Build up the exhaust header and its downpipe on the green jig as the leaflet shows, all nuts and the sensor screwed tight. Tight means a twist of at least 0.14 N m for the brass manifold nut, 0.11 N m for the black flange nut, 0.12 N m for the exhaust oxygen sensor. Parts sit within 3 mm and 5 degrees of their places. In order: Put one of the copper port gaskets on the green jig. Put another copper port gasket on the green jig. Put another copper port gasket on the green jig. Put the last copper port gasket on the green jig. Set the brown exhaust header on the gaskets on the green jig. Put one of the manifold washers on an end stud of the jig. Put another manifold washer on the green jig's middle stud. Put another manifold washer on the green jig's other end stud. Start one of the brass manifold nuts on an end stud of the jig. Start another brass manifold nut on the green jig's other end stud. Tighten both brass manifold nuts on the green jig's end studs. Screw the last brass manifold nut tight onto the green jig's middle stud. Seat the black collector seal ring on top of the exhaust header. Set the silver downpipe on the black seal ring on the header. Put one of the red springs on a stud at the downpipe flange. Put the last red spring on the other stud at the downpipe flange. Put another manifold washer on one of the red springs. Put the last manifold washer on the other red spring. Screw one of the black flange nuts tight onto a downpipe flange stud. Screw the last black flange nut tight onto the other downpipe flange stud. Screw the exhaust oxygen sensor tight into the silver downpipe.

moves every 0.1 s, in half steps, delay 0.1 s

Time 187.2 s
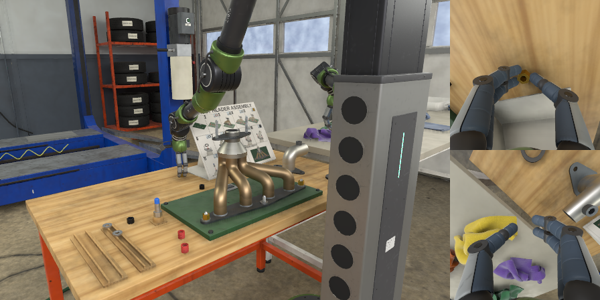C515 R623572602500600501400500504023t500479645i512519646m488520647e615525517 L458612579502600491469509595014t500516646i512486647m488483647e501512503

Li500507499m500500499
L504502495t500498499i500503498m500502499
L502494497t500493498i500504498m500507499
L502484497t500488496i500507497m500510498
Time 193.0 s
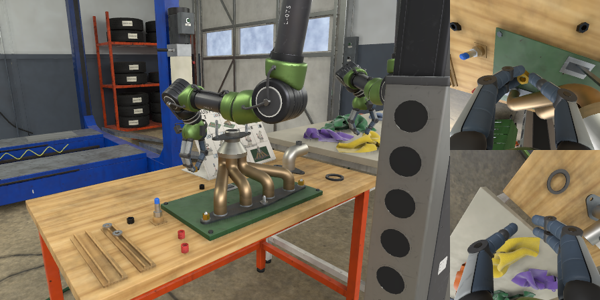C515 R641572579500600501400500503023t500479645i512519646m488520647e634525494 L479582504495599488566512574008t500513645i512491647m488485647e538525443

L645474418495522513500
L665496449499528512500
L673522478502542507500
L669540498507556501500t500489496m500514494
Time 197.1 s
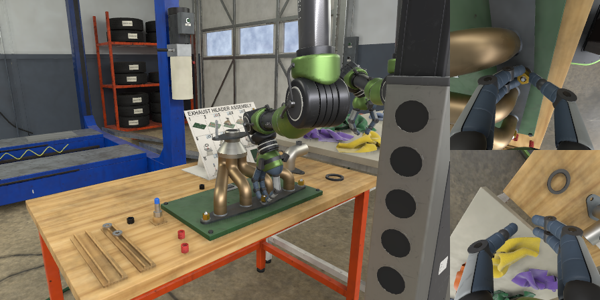C515 R641572579500600501400500503023t500479645i512519646m488520647e634525494 L535604494491599513559516421008t500513645i512492647m488486647e550524419

L491500498506650502500
L490500500503648502500
L490500503502648501500
L492500504500638503500
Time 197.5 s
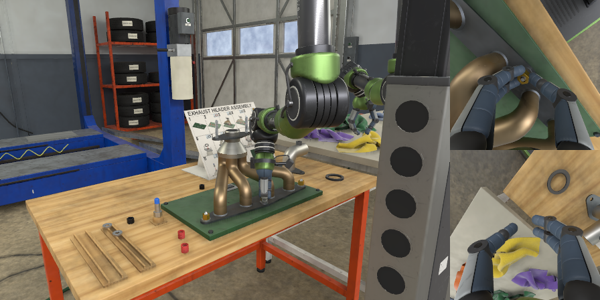C515 R641572578500600501400500503023t500479645i512519646m488520647e634525494 L534605493506598520476521405008t500513645i512492647m488486647e549524417

L493498505500620503500
L493498505500584503500
hold
hold
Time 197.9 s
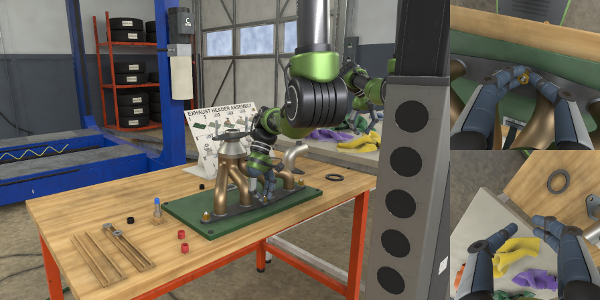C515 R641572578500600501400500503023t500479645i512519646m488520647e633525494 L533605493516598512427520435008t500513645i512491647m488485647e548523415

hold
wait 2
Lt500489496i500508496m500512495
L499498504503502500500t500496499i500503499m500504499
Lt500501500i500499500m500499500
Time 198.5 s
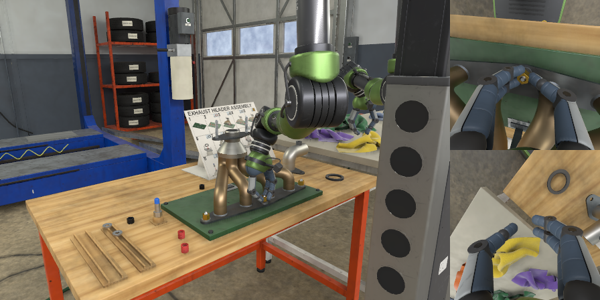C515 R641572578500600501400500503023t500479645i512519646m488520647e634525494 L533605493516598511423520439008t500513645i512491647m488485647e548523415

Lt500502500i500498500m500498500
Lt500503500i500497500m500497500
L499498502t500504500i500496500m500496500
Lt500506500i500489499m500494500
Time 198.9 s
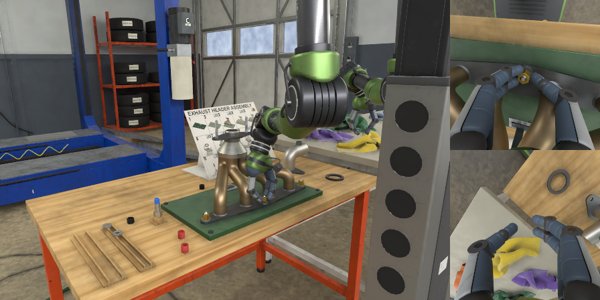C515 R641572579500600501400500503023t500479645i512519646m488520647e634525494 L533604493517598512423520440014t500517645i512488648m488482647e548523415

L497496500500494500500t500506500i500489499m500497500
L500490500500468500500t500502500i500490499m500497500
L503486500500434500500i500498500m500497500
L504486498500398500500i500502500
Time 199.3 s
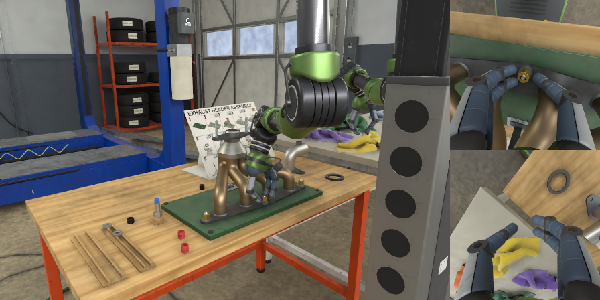C515 R641572579500600501400500503023t500479645i512519646m488520647e634525494 L533604493516598513427520435026t500522645i512477647m488481647e548523415

L507492498500372500500m500496500
L507496498500356500500m500495500
L507498498497350500500
L505498497498348499500m500499500
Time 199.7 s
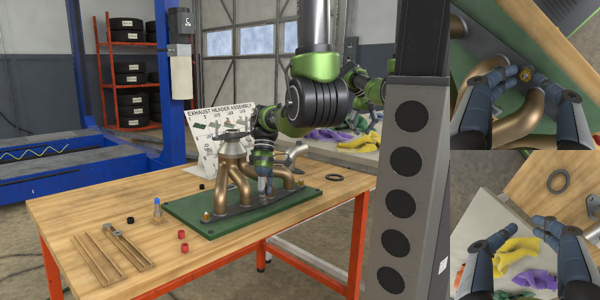C515 R641572579500600501400500503023t500479645i512519646m488520647e634525494 L534603493504598521482521404025t500521645i512481646m488478646e549523416

L506498499498350499500m500502500
L506498502498348499500i500497501
L507498501498350499500
L506498502498348499500
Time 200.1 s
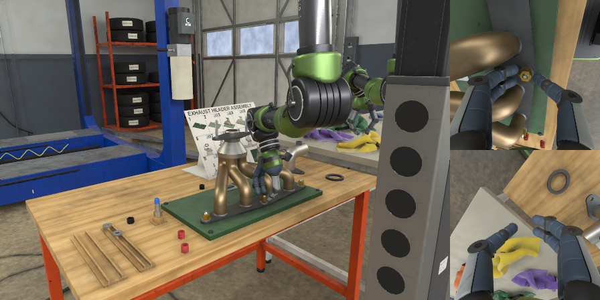C515 R641572579500600501400500503023t500479645i512519646m488520647e634525494 L534603494489598519548521415024t500521645i512481647m488479646e550523417

L506500502500348497500
L505502504501348498500
L503506502501350498500
L503510502501362498500
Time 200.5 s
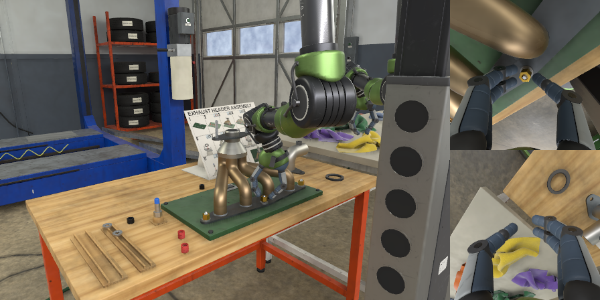C515 R641572579500600501400500503023t500479645i512519646m488520647e634525494 L534603494479598503597521486024t500521645i512480647m488480646e551523415

L502512501501380498500
L502508501501416498500
hold
hold
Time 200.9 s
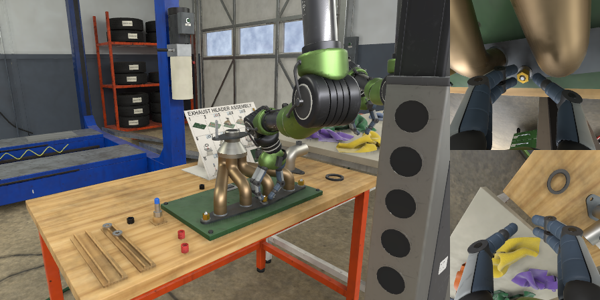C515 R641572579500600501400500503023t500479645i512519646m488520647e634525494 L535604495482598491587521544024t500521645i512480647m488480646e552522413

hold
hold
hold
L500500497501494498500t500496500i500505499m500503500
L500502497501488498500t500495500i500506499m500504500
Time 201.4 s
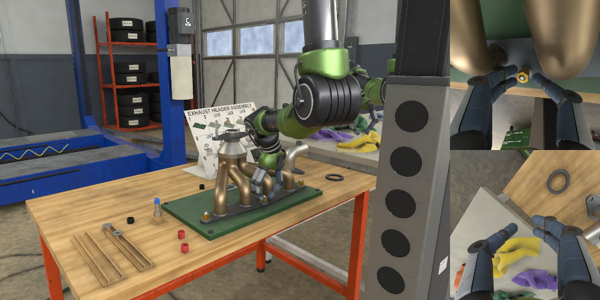C515 R641572579500600501400500503023t500479645i512519646m488520647e634525494 L535604495482598490585521548024t500521645i512480647m488480646e552522412

L500502497501488498500t500495500i500506500
Lt500495500i500500501m500504500
L501500498500496500500t500495500i500499500m500504500
Lt500495500m500504500
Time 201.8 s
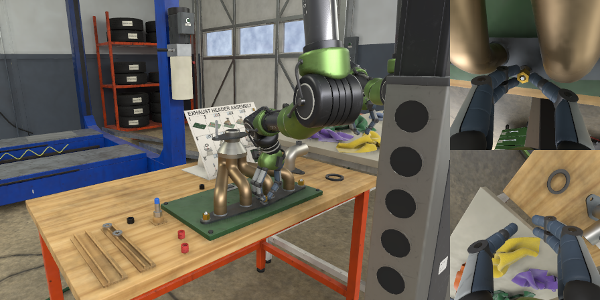C515 R641572579500600501400500503023t500479645i512519646m488520647e634525494 L535605494483598490583520553015t500516645i512484647m488483646e553522412

Lt500501500m500505500
L501498498500504500500m500505500
L500500497500532500500m500506500
L501500496500564500500m500506500
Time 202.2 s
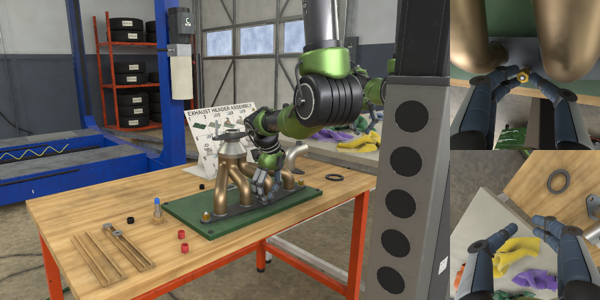C515 R641572579500600501400500503023t500479645i512519646m488520647e634525494 L535605494483598489583520553014t500515646i512482647m488487647e553522412

L501500496500602500500m500507500
L501500496500628500500m500507499
L499500494500646500500t500493497i500505498m500506497
L499500494501652498500t500487495i500509497m500509495
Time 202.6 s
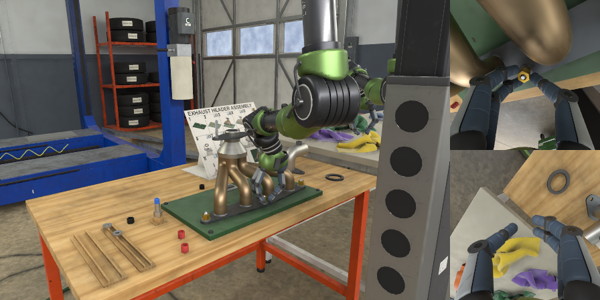C515 R641572578500600501400500503023t500479645i512519646m488520647e634525494 L534605493479598499598521505013t500517646i512482647m488491648e552522413

L498500496500654497500t500483492i500513495m500513493
L498498496498654499500t500484493i500511496
L497498498498656499500
L496498499499656502500i500511496
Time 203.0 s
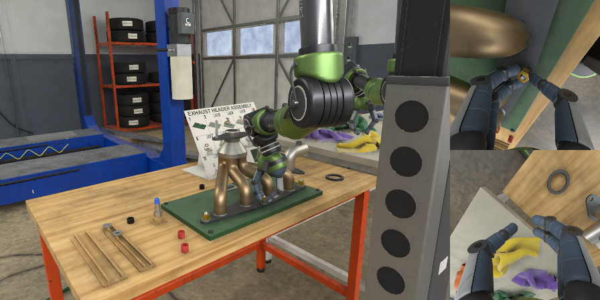C515 R641572578500600501400500503023t500479645i512519646m488520647e634525494 L534605493486598515571520432009t500514644i512485646m488492646e551523416

L496496499497656500500
L497496500499656502500
L497496500497656500500
L497498500499654502500
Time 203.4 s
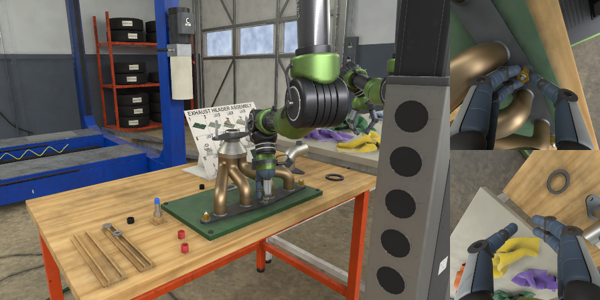C515 R641572579500600501400500503023t500479645i512519646m488520647e633525494 L533605493501598521499521402008t500514645i512485646m488492646e549524417

L499498502499644502500
L499498502499626502500
L500496500499588502500
hold
